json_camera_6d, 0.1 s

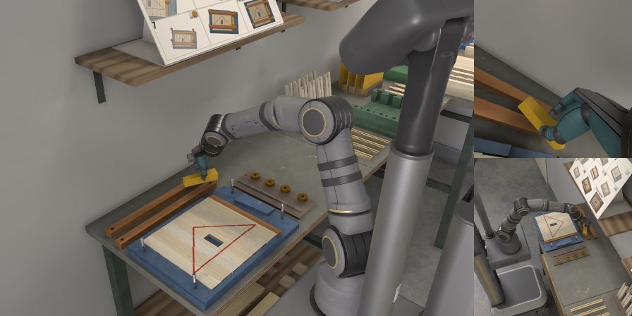R -102 45 1311, 1 85 53, -45 -47 76, 10, tips 13 23 104, 13 52 105, 5 38 53. Base. Camera 807, -1 -85 -53
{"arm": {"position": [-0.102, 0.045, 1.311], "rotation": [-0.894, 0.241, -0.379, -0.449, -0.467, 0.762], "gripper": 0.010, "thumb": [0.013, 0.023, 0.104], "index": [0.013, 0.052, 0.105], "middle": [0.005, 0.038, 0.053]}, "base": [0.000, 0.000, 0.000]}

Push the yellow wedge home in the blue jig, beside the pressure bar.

{"arm": {"position": [-0.098, 0.065, 1.276], "rotation": [-0.972, 0.135, -0.194, -0.236, -0.515, 0.824], "gripper": 0.000, "thumb": [0.015, 0.035, 0.101], "index": [0.015, 0.041, 0.101], "middle": [0.005, 0.038, 0.053]}, "base": [0.000, 0.000, 0.000]}
